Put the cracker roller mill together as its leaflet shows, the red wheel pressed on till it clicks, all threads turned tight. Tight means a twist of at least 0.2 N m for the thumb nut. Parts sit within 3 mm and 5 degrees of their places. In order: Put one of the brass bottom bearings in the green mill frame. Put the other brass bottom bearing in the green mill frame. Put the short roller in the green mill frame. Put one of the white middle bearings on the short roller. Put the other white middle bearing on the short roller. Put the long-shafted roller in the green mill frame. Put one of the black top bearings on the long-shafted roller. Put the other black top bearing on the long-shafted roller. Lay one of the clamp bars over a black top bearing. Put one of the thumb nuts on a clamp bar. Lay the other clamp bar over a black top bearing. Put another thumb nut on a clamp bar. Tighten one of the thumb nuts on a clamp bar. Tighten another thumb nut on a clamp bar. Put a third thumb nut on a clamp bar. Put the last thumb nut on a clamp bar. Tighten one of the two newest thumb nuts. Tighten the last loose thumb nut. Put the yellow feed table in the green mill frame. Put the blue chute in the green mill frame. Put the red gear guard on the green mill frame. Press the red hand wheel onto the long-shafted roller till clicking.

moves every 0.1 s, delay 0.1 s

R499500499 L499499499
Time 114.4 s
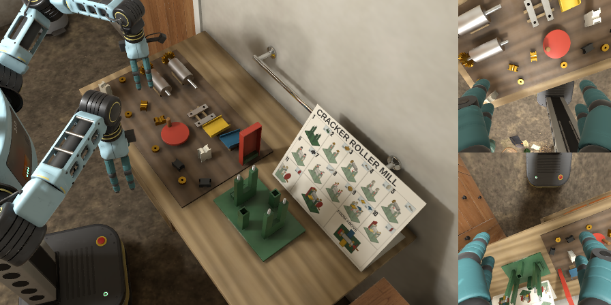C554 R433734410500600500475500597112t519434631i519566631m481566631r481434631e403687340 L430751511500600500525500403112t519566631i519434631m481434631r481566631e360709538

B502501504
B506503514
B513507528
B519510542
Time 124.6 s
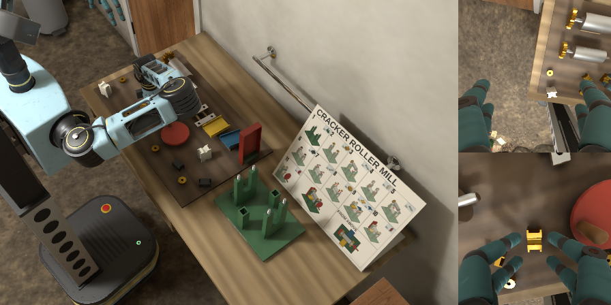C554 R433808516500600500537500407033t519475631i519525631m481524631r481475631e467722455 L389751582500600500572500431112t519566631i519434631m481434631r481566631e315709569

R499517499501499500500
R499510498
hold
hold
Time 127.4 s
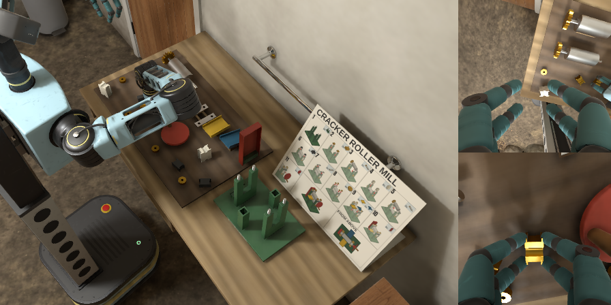C554 R433814516500600500538500407016t519483629i519516630m481516630r481483630e467725456 L393749575500600500579500439032t519524631i519476631m481476631r481524631e317707569

R503457497 L530508438500476500500e532485491
R509452495500503500500 L528523442500477500500e532490491
R516456492500506500500 L525541449499479499500e532498494
R525466488500509500500 L522555455499482499500e532505496
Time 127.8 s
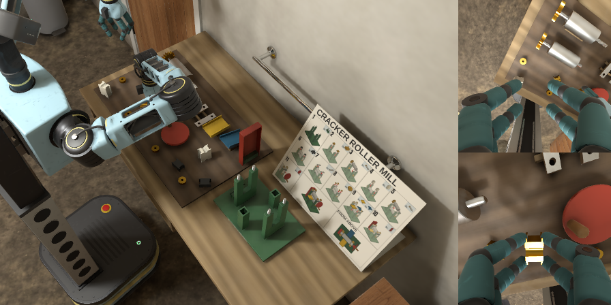C554 R435799515500600501536501407016t519483629i519516630m481516630r481483630e468719452 L405754555499600501593501464032t519524631i519476631m481476631r481524631e328702566

R534477484499511500500 L520565458499483499500
R537488483499512500500 L519569460500484499500
R533497484499511500500 L519570460500484499500
R523502489500508500500 L517569464499486499500
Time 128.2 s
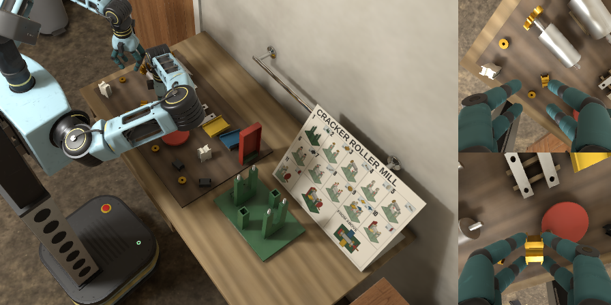C554 R447791510500600500523500403016t519483629i519516630m481516630r481483630e471715441 L413777540499600501599501485033t519524631i519476631m481476631r481524631e341705565

R511502494 L513568470499489499500
L508561479499492498500
L504549488500495498500
Rm500459470r500541471 L500532495e513513496
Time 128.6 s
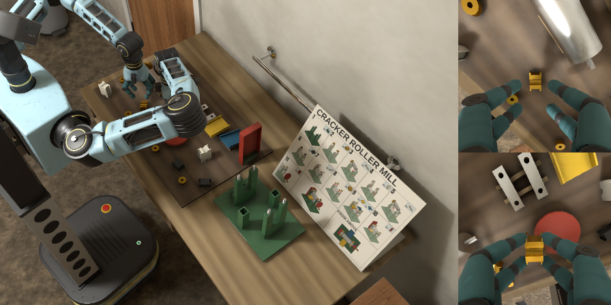C554 R452792508499600500518501402016t519483629i519516630m481516630r481483630e472717437 L418801530499600500600501498033t519524631i519476631m481476631r481524631e355713562

L499516498
L499505500
hold
hold
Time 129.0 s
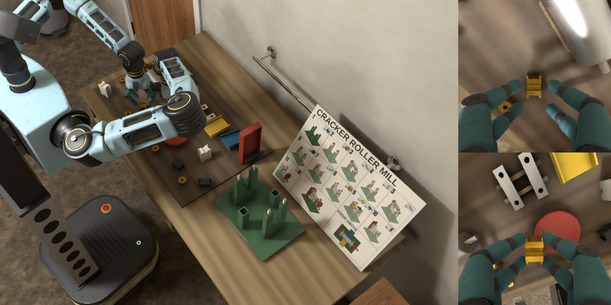C554 R451792508500600500518500402016t519483629i519516630m481516630r481483630e472716437 L418807530500600500600500500033t519524631i519476631m481476631r481524631e358716561

hold
hold
hold
R498499500
L498499499
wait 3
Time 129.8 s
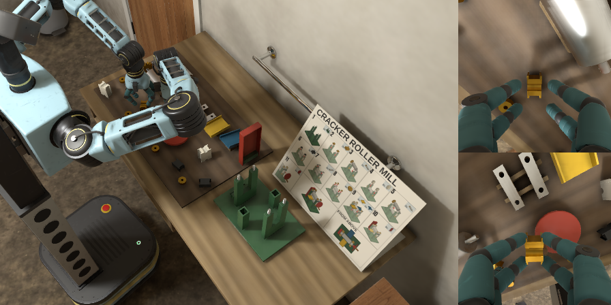C554 R451792508500600500518500402016t519483629i519516630m481516630r481483630e472716437 L418807530500600500600500500033t519524631i519476631m481476631r481524631e358716561

R504492492500506500500 L499509501
R511484483500512500500 L498518502
R522475470500521500500e500491463 L498521501
R530471459500529500500 L499517500
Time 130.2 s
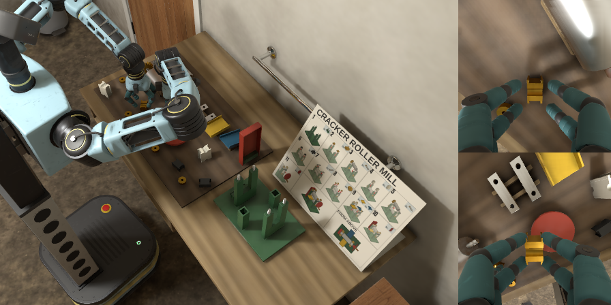C554 R454789505500600501509501400016t519483629i519516630m481516630r481483630e472716434 L418811530500600500600500500033t519524631i519476631m481476631r481524631e359718561

R538472449500537500500 L499510499
R542476442499542500500
R545481439499544500500
R546484438499545500500
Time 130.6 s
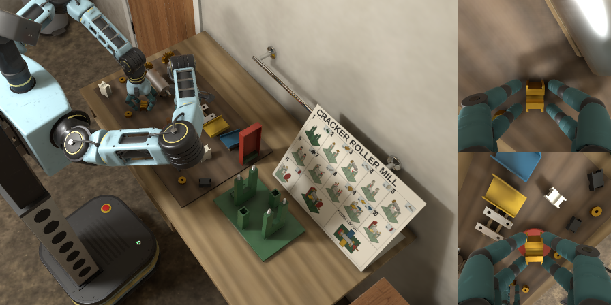C554 R469779487500600502463501407016t519483629i519516630m481516630r481483630e472716413 L418814530500600500600500500033t519524631i519476631m481476631r481524631e360720561

R547485438499545500500
R547486437498546501500
R546486437498546501500
R546485437498546500500
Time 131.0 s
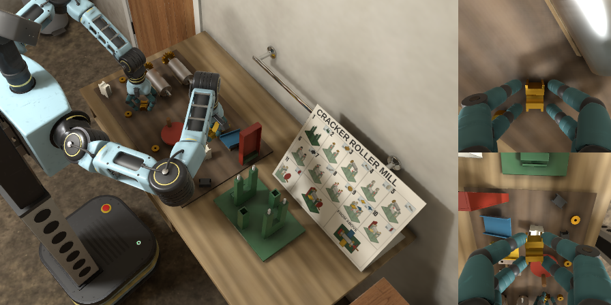C554 R487774465499600502419501441016t519483629i519516630m481516630r481483630e467725392 L418814530500600500600500500033t519524631i519476631m481476631r481524631e360720561

R546485437498545500500
R546485437498546500500
R547487437499546500500
R547489437499546500500
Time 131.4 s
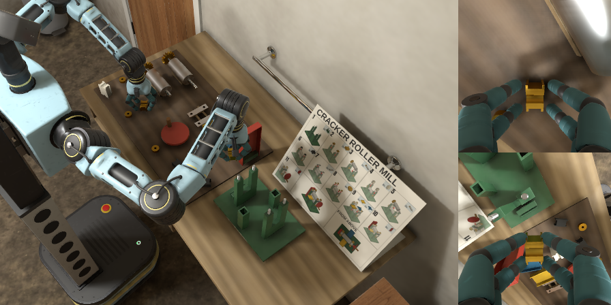C554 R504769443499600502400499494016t519483629i519516630m481516630r481483630e462733383 L418814530500600500600500500033t519524631i519476631m481476631r481524631e360720562

R547492436498546500500
R546495436498546500500
R544499440498544500500
R540502445498540500500
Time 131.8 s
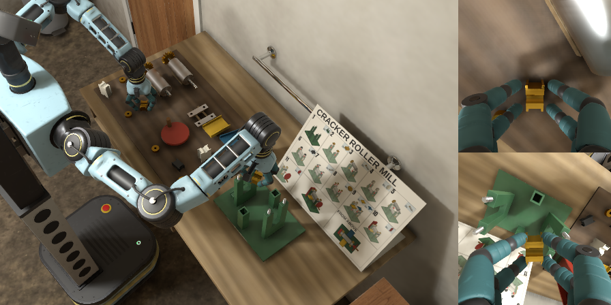C554 R523767421498600503413497549016t519483629i519516630m481516630r481483630e460734381 L418814530500600500600500500033t519524631i519476631m481476631r481524631e360720562

R532504456498532499500t500526487i500459470
R523505468498524498500
R512504482499514498500
R504501492499506499500
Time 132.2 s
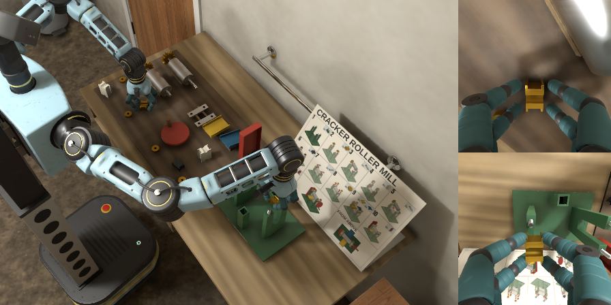C554 R534769406499600502437497578016t519483629i519516630m481516630r481483630e463732385 L418814530500600500600500500033t519524631i519476631m481476631r481524631e360720562

hold
hold
hold
hold
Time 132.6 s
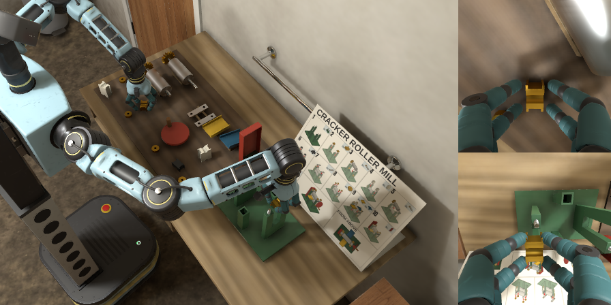C554 R535769405499600502440498580016t519483629i519516630m481516630r481483630e463731385 L418814530500600500600500500033t519524631i519476631m481476631r481524631e360720562

R498508502500500499500
R497516503
R497518503500500499500
R497514501
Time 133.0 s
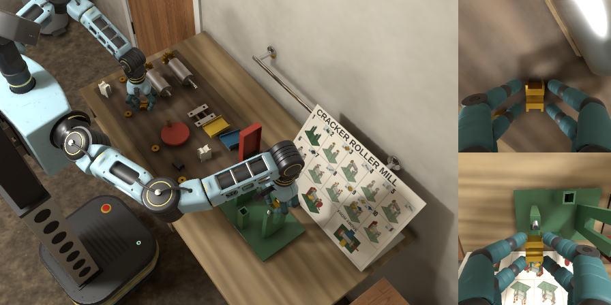C554 R535773406500600501440499580016t519483629i519516630m481516630r481483630e463732384 L418814530500600500600500500033t519524631i519476631m481476631r481524631e360720562

R498509500
R498506500
hold
hold
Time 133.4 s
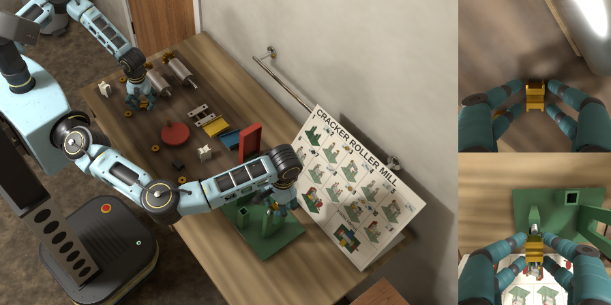C554 R535776406500600502440499580016t519483629i519515630m481516630r481483630e462733383 L418814530500600500600500500033t519524631i519476631m481476631r481524631e360720562

hold
R500501501
R500500502
R500500501
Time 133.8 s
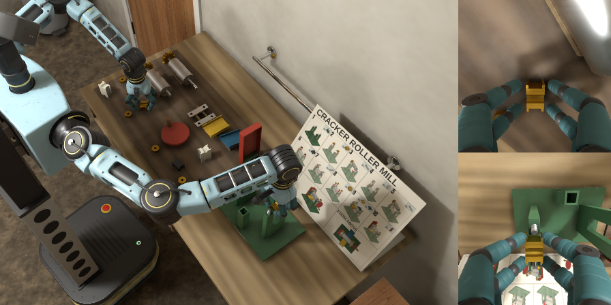C554 R535776406500600502440499580016t519483629i519516630m481516630r481483630e462733383 L418814530500600500600500500033t519524631i519476631m481476631r481524631e360721561

R500499499
R500500498
R499500498
R497500498
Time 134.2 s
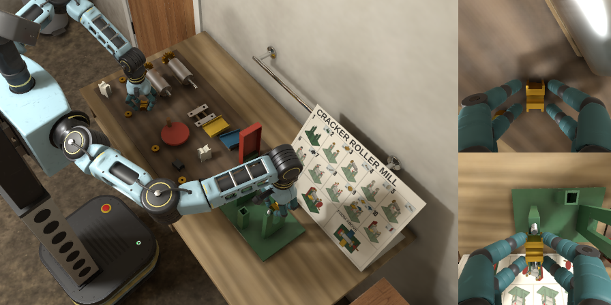C554 R535776406500600502440499580016t519483629i519516630m481516630r481483630e462733384 L418814530500600500600500500033t519524631i519476631m481476631r481524631e360721561

R497500499
R497500500
R497499502
R498500501
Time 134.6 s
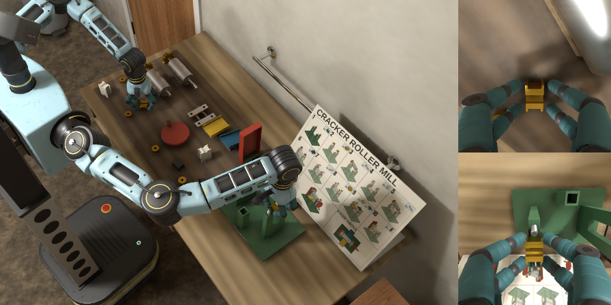C554 R535777406500600502440499580016t519483629i519516630m481516630r481483630e462734383 L418814530500600500600500500033t519524631i519476631m481476631r481524631e360720561

R500501500
hold
hold
hold
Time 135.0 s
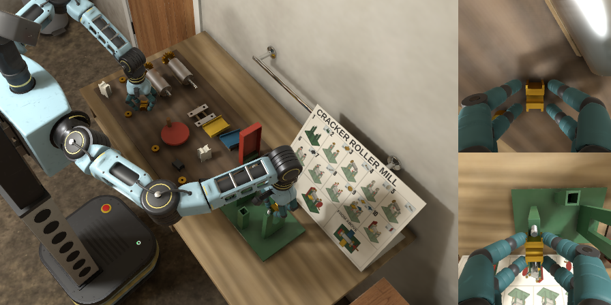C554 R535778406500600502440499580016t519483629i519516630m481516630r481483630e462734383 L418814530500600500600500500033t519524631i519476631m481476631r481524631e360720562

R499509500 Lt500495500i500504500m500505500r500496500
R499519500
R499527500 Lt500495500i500505500r500496500
R498529500 Lt500495500i500504500m500504500r500496500
